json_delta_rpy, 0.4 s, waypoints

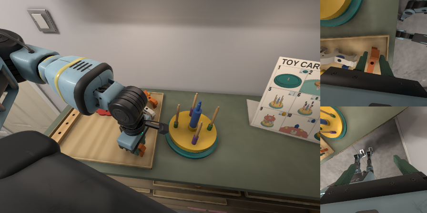R 300 -246 365, 0 0 -100, 0 -100 0, 110. L 345 183 66, 0 0 -100, -100 1 0, 34. Base. Head 23 46. Camera 175 31 492, 64 27 -72, 39 -92 0

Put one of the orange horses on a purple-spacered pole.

{"right": {"position": {"x": 0.1, "y": -0.1, "z": -1.0}, "rotation": {"roll": 0.0, "pitch": 0.1, "yaw": 0.0}}, "left": {"position": {"x": -0.8, "y": -0.2, "z": -0.5}, "grip": 0.08}}
